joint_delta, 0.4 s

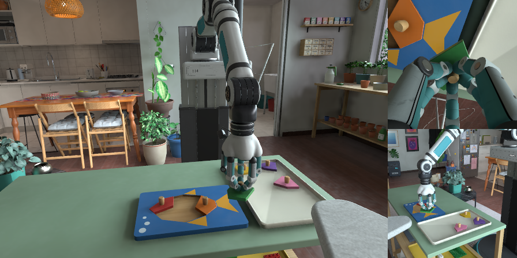R joints -4 71 64 0 45 -57, 722 53 86, 0 0 -100, 49 87 0, 10, tips 0 -13 146, 13 -5 146, 8 11 145, -8 10 146, -12 -4 146. Torso joints 809. Base. Camera 1299 -79 416, -96 1 -28, 2 100 -3

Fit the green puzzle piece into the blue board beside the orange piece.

R570463576495461779490t500511494i485505490m491488491r510486489l515505491 B500500500
